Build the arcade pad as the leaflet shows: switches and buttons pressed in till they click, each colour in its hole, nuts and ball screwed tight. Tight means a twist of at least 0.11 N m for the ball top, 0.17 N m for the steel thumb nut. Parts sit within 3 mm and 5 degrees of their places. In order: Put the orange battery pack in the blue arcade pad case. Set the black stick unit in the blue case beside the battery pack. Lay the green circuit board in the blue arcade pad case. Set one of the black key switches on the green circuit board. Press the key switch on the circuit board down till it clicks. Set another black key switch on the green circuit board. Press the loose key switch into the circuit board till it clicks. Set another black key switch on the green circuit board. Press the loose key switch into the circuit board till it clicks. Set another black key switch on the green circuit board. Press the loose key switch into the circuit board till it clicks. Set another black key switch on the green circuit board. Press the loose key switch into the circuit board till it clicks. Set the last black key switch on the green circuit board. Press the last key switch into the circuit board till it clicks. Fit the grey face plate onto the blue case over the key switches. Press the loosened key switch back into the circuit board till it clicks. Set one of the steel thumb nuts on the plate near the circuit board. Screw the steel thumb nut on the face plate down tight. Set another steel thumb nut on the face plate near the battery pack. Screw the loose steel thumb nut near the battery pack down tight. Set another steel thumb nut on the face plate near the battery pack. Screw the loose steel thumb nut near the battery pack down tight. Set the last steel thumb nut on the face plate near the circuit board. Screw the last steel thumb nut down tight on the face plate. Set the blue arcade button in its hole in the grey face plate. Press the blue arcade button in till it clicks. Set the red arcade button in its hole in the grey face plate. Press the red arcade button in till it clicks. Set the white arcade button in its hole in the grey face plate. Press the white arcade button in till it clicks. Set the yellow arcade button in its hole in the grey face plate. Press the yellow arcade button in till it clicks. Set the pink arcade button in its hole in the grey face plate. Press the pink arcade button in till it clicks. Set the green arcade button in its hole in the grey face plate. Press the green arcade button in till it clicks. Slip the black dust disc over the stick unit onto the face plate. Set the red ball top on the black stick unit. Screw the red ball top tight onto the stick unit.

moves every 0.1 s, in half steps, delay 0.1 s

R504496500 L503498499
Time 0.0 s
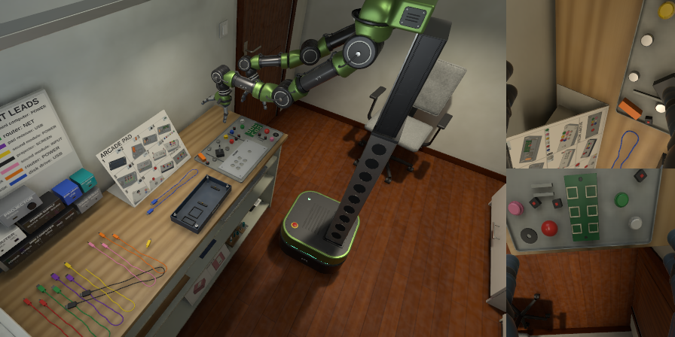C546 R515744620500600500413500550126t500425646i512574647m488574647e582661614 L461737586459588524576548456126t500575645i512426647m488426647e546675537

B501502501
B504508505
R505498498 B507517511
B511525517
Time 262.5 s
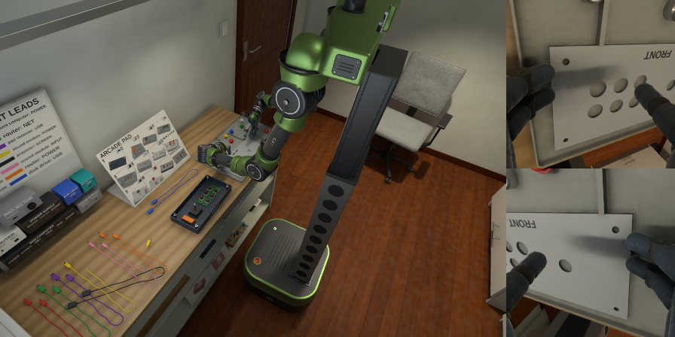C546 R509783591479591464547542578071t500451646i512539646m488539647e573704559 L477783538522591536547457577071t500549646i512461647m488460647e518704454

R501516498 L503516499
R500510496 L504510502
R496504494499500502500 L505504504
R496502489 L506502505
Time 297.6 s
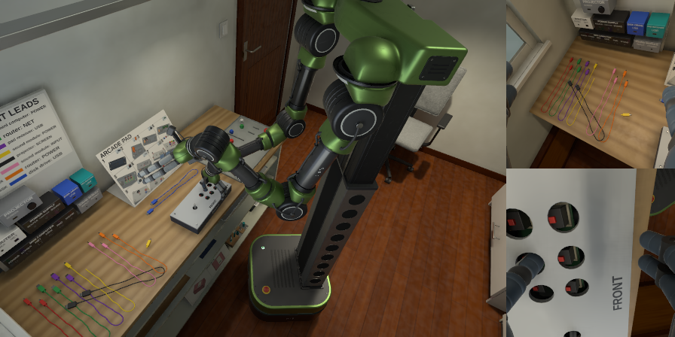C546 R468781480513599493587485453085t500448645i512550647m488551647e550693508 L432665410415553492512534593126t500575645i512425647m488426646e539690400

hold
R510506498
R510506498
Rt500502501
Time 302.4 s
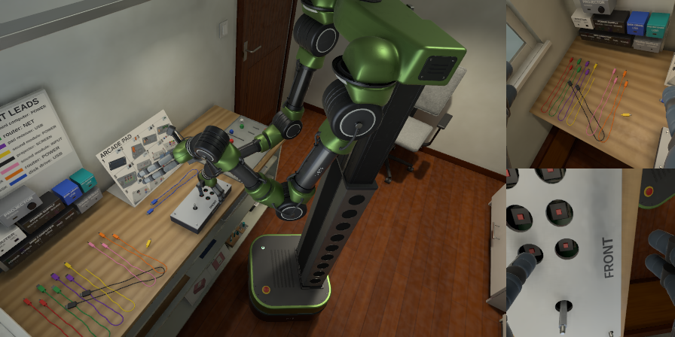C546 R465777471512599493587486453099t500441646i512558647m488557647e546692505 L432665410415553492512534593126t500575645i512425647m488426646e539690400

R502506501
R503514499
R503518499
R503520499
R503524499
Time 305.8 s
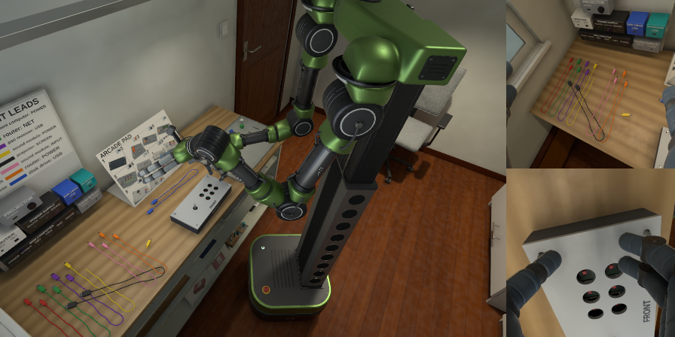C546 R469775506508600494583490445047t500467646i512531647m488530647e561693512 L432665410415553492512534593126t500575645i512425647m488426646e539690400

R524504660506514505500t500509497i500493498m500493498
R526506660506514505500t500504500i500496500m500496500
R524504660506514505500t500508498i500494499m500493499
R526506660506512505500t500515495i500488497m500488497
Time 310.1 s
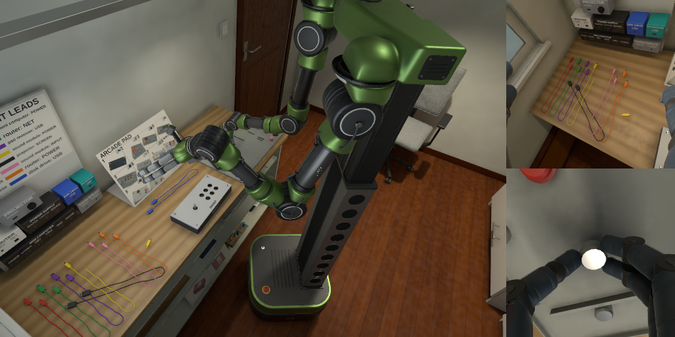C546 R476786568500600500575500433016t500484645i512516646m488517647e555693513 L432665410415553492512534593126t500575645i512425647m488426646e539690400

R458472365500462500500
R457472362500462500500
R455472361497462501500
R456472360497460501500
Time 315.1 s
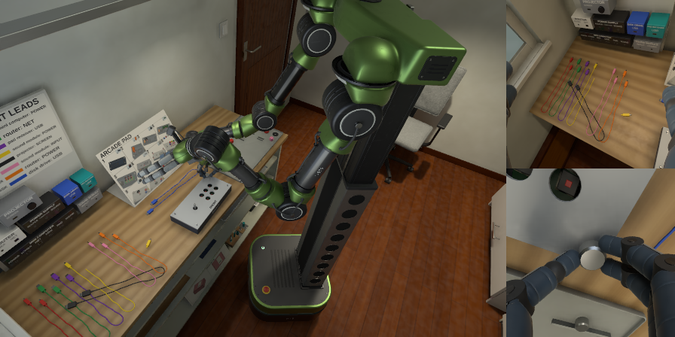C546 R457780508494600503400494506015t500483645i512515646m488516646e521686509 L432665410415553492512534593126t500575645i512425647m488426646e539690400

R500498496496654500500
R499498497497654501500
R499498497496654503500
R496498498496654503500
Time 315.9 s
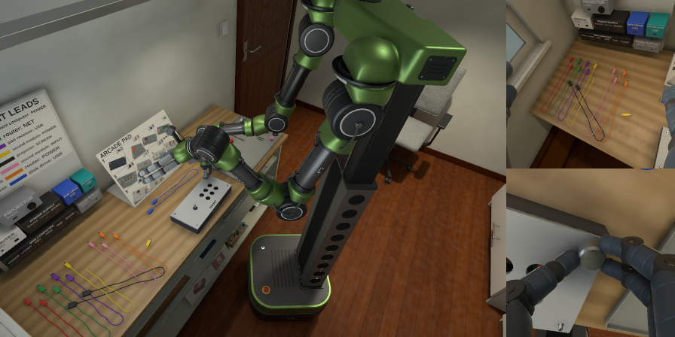C546 R457780508503600506515493599015t500483645i512515646m488515646e536690513 L432665410415553492512534593126t500575645i512425647m488426646e539690400

R497498501498650504500
R497498501497616505500
hold
R498498499499532506500
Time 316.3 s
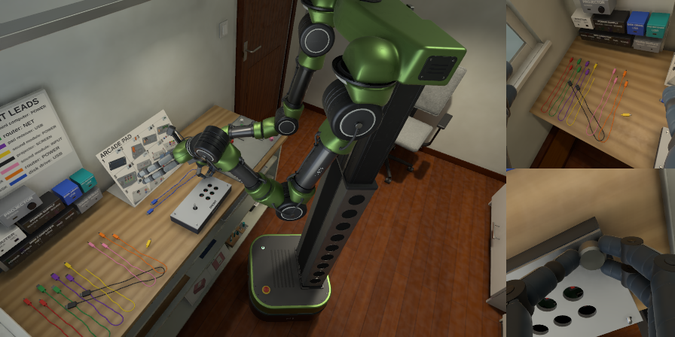C546 R456780508506600502578494563016t500483645i512515646m488516646e547692512 L432665410415553492512534593126t500575645i512425647m488426646e539690400

hold
hold
R500498500
Rt500508497i500493497m500493498
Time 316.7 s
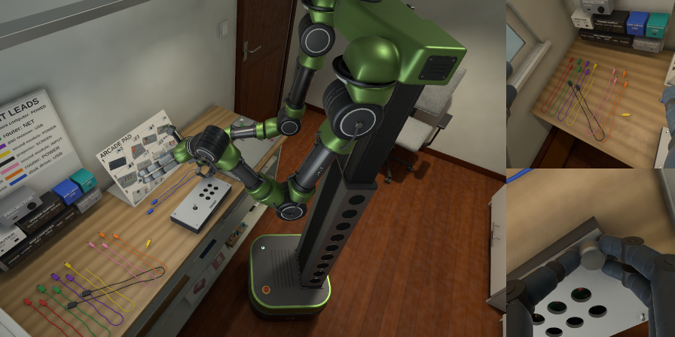C546 R456780508505600501583495556016t500483645i512516646m488516646e549692512 L432665410415553492512534593126t500575645i512425647m488426646e539690400

R502496501498490504500t500503499i500497499m500497499
R505494503498474510500t500499500i500501500m500501500
R505494503496436509500t500498500i500501500m500502500
R505496503497396505500t500497500i500503500m500503500
R504498500497364501500t500497500i500504500m500504500
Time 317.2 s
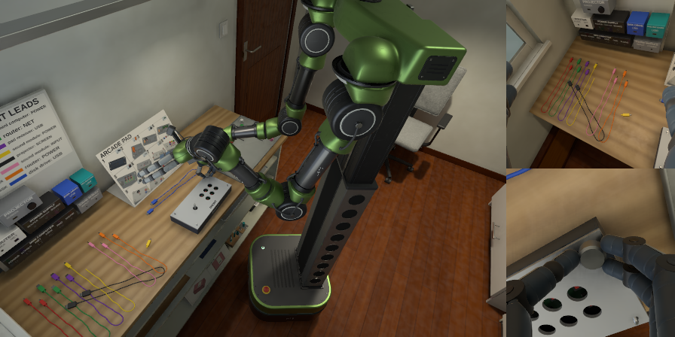C546 R456779508501600501576498566019t500481645i512517646m488517646e550693512 L432665410415553492512534593126t500575645i512425647m488426646e539690400

R503498499497348501500m500502500
R501498498497342501500
R501496498498340499500i500502500
R503496499499340497500t500499500m500501500
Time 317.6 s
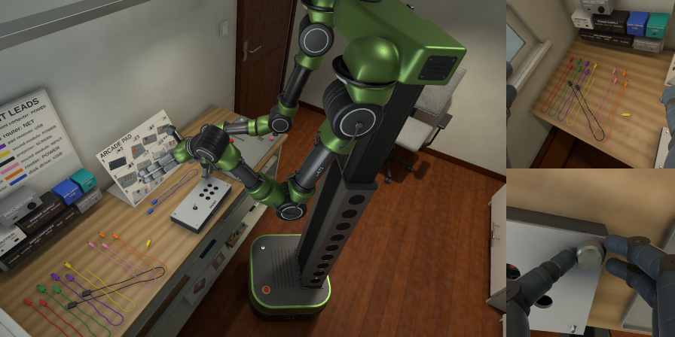C546 R457779508499600501509499600026t500478645i512521646m488520646e538691514 L432665410415553492512534593126t500575645i512425647m488426646e539690400

R503496499499340497500
R504496500500340496500
R504496500500342496500m500501500
R505496498502340496500
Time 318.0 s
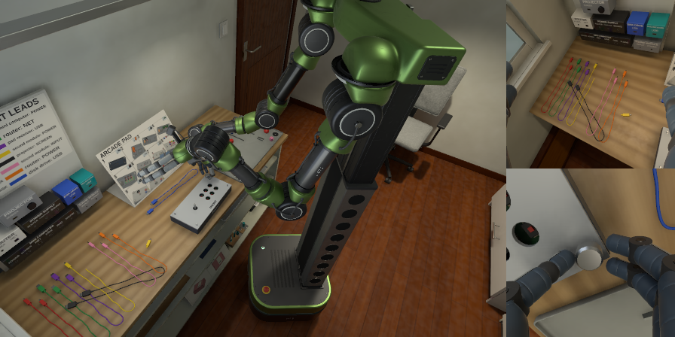C546 R456779509498600500430498571027t500477645i512522647m488521646e524686514 L432665410415553492512534593126t500575645i512425647m488426646e539690400

R504496500502340496500
R504498500504340497500
R502496501504340497500m500501500
R503498499503340499500
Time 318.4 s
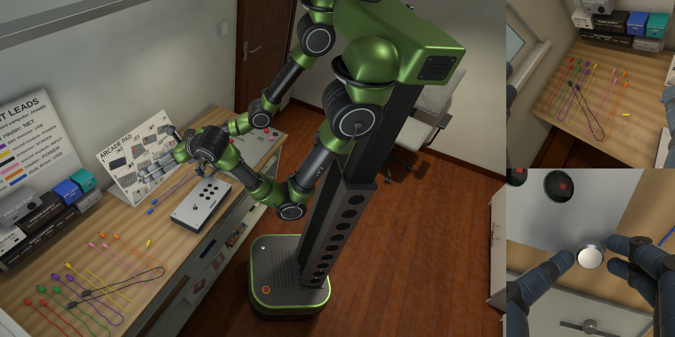C546 R457779508499600499400498493028t500477645i512522647m488522646e517684510 L432665410415553492512534593126t500575645i512425647m488426646e539690400

R502498501503340499500
R502498501503340499500
R504498502504340500500
R504498502504340502500
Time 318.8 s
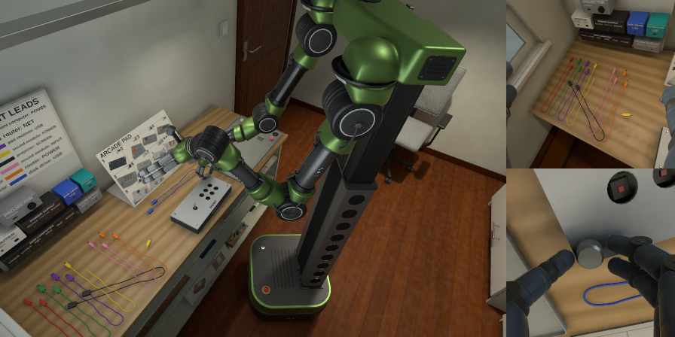C546 R456779508500600499441499419028t500477645i512522647m488523646e524687506 L432665410415553492512534593126t500575645i512425647m488426646e539690400

R504498502504340502500
R502498501502340501500
R502498501501340503500
R500498500501346503500
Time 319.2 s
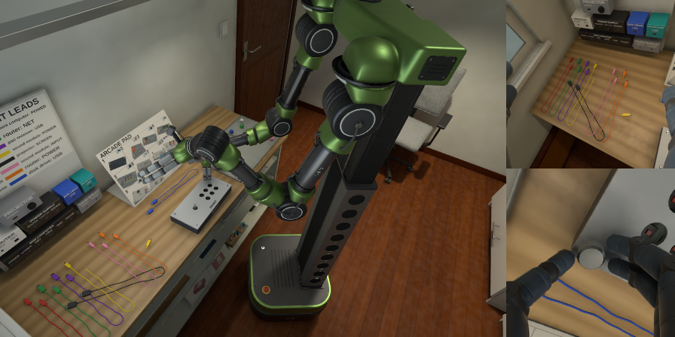C546 R457779508501600499523499403028t500477645i512522647m488523646e539691507 L432665410415553492512534593126t500575645i512425647m488426646e539690400

R500498500500356504500
R500498500500368504500
R500498500499382506500
R497498501499404506500
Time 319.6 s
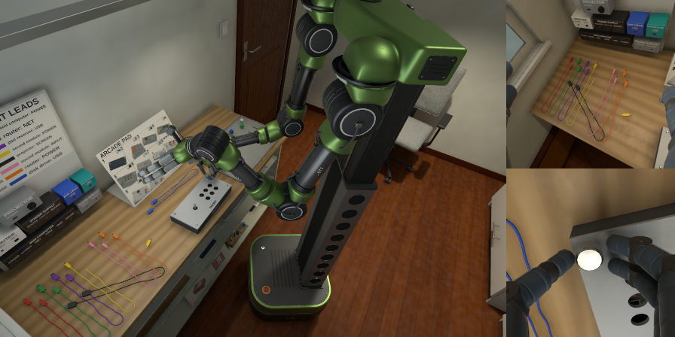C546 R457779508503600500586498450028t500477645i512522647m488523646e551693510 L432665410415553492512534593126t500575645i512425647m488426646e539690400

R496498503499438506500
hold
hold
hold
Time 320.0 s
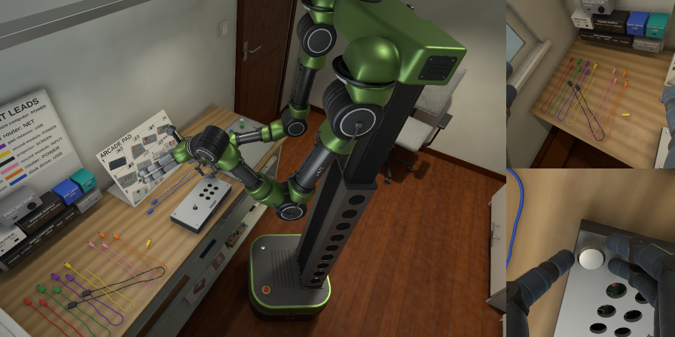C546 R457779508500600500599500489028t500477645i512522647m488523646e555693511 L432665410415553492512534593126t500575645i512425647m488426646e539690400

R503498499500498500500
hold
hold
hold
R500498500500504500500t500505500i500495500m500496500
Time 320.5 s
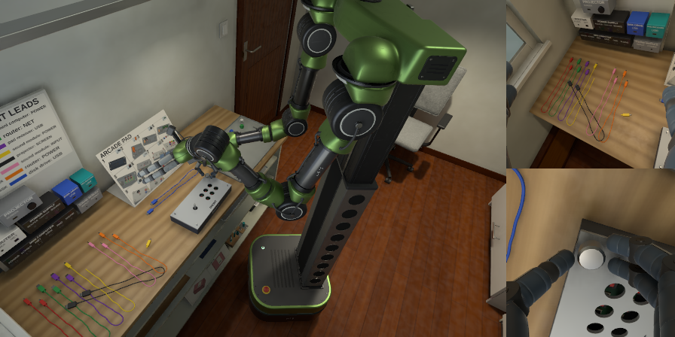C546 R457779508500600500600500491028t500477645i512522647m488523646e555693511 L432665410415553492512534593126t500575645i512425647m488426646e539690400

R500498500500506500500
R500498500500512500500t500505500i500495500
R502498501500516500500t500504500i500496500m500496500
R503500499500530500500t500501500i500499500m500501500
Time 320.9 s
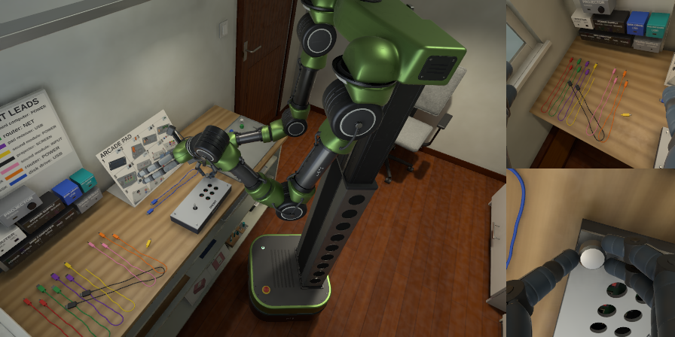C546 R456779508500600500599500487020t500481646i512518647m488519646e555693511 L432665410415553492512534593126t500575645i512425647m488426646e539690400

R504500500500548500500t500505498i500496498m500497499
R504500500500576500500t500510496i500493497m500495498
R504500502500602500500t500512495i500492497m500492498
R502498501502626501500t500513495i500492498m500493498
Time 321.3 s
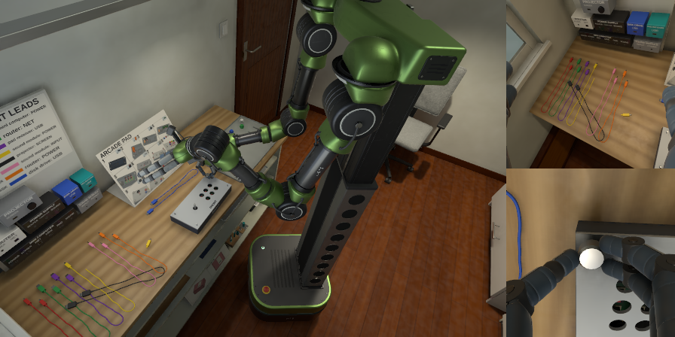C546 R457779508501600499592499460017t500482645i512516646m488516645e554693511 L432665410415553492512534593126t500575645i512425647m488426646e539690400

R502498501502640501500t500515494i500491497m500493498
R504498500502650501500
R504498500502652501500i500490496m500493497
R503498499503654499500
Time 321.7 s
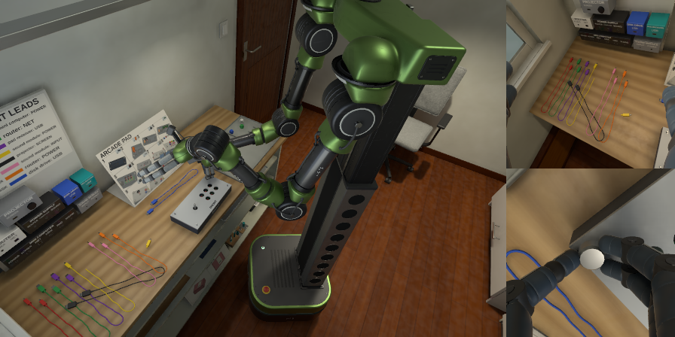C546 R457780509500600499540499409016t500483645i512515646m488515645e545692509 L432665410415553492512534593126t500575645i512425647m488426646e539690400

R503498499503654499500t500515494
R503496499501654498500
R503496499501652498500
R503496499499652497500
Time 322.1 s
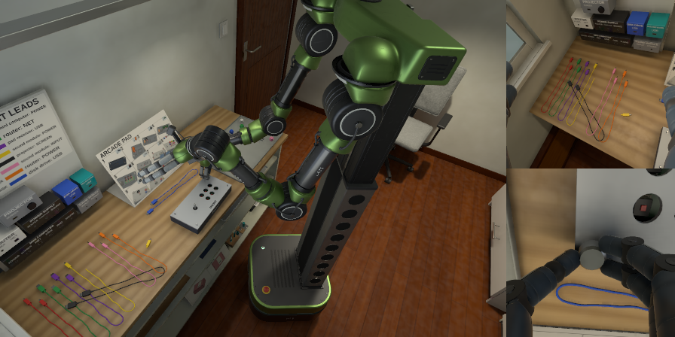C546 R457780509498600500459499409015t500483645i512515646m488515645e530689506 L432665410415553492512534593126t500575645i512425647m488426646e539690400

R502498496499652497500
R501496498497654496500
R501496498497654496500
R501496498496654498500
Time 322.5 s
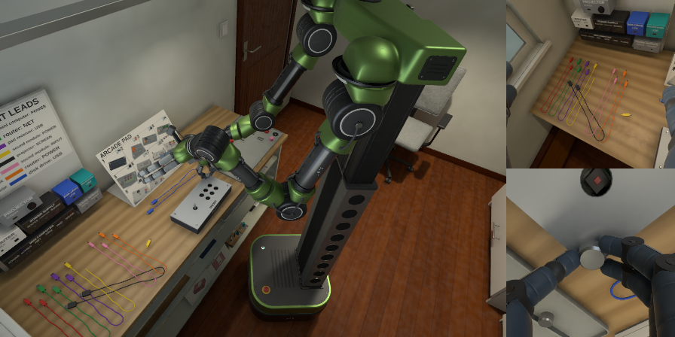C546 R457780508498600501405499468015t500483645i512515646m488515645e519684508 L432665410415553492512534593126t500575645i512425647m488426646e539690400

R501498498496654498500
R501498498498654499500
R499498497497654501500
R498498499497654501500
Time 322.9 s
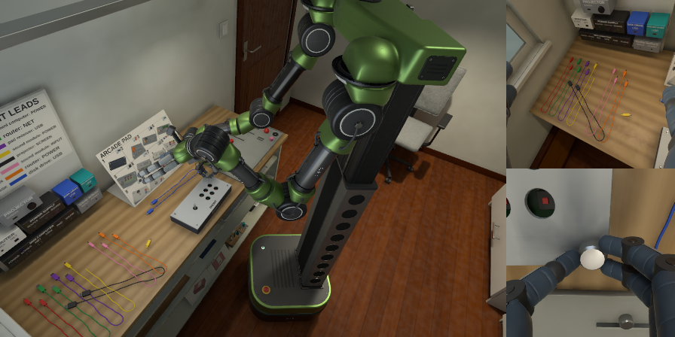C546 R457780508499600502412499548015t500483645i512515646m488515645e518684512 L432665410415553492512534593126t500575645i512425647m488426646e539690400

R500498500496654503500
R500498500496654503500
R500498500496654503500
R500498500496654503500
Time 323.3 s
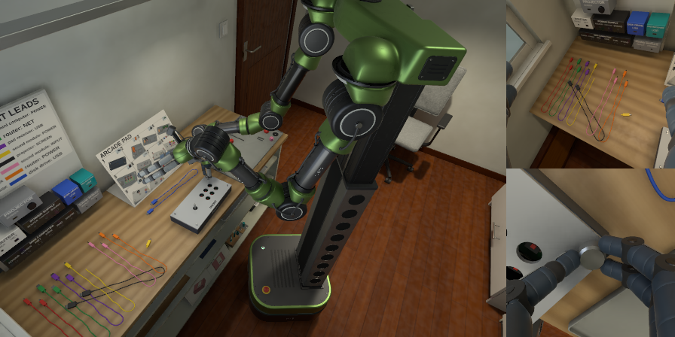C546 R457780508500600502476498597015t500483645i512515646m488515645e530689514 L432665410415553492512534593126t500575645i512425647m488426646e539690400

R499498502496654503500
R501498503498654504500
R501498503498648504500
R502496501497612505500
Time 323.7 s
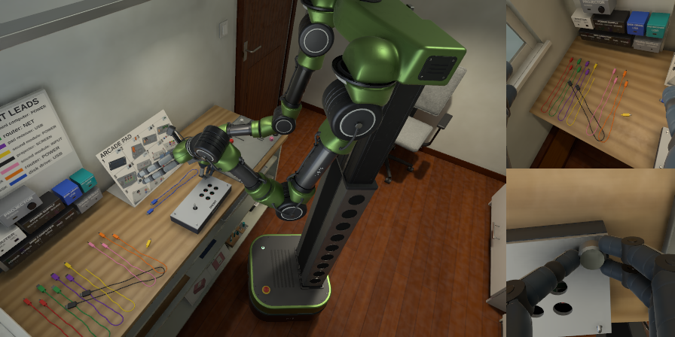C546 R457780508502600501555498583015t500483645i512515646m488515645e544692513 L432665410415553492512534593126t500575645i512425647m488426646e539690400

R500496500497566505500
hold
hold
hold
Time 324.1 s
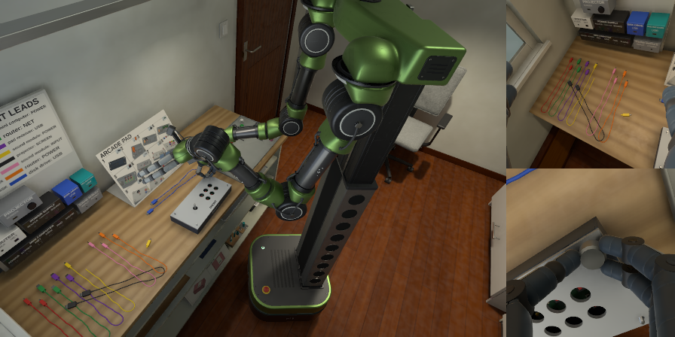C546 R456780508500600500582500557015t500483645i512515646m488516645e551693512 L432665410415553492512534593126t500575645i512425647m488426646e539690400

hold
R502496501502488501500t500512495i500492497m500494498
R504496502500468500500t500504498i500497499m500497499
R504496502500428500500t500499500i500501500m500501500
